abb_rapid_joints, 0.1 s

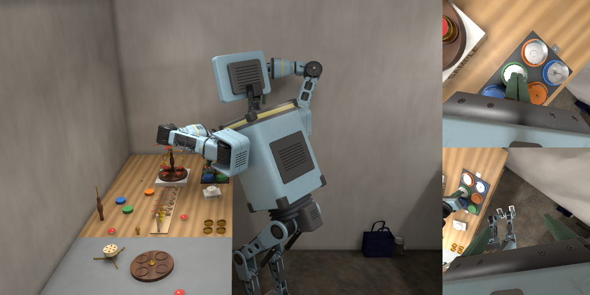R joints 25 137 36 117 144 -89 43, 341 -265 1187, 0 0 -100, 0 -100 0, 110. L joints 125 23 -108 122 65 -73 90, 442 43 869, 35 -9 -93, -26 -97 0, 1. Torso joints 391. Base. Camera -1080 1307 1779, 69 -62 -38, -68 -74 -3
T_ROB_R: MoveAbsJ [24.6,137.5,35.7,116.7,144.5,-88.8,43.5], vmax, fine, tool0;
T_ROB_R: g_MoveTo 110.0;
T_ROB_L: MoveAbsJ [125.0,23.1,-108.0,122.0,65.5,-72.7,89.8], vmax, fine, tool0;
T_ROB_L: g_MoveTo 1.2;
Set_torso [391.2];
Set_base [0.0,0.0,0.0];

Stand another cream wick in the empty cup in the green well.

T_ROB_L: MoveAbsJ [123.1,22.8,-109.1,121.5,62.9,-72.1,90.5], vmax, fine, tool0;
T_ROB_L: g_MoveTo 0.0;
Set_base [-0.2,-0.1,0.0];
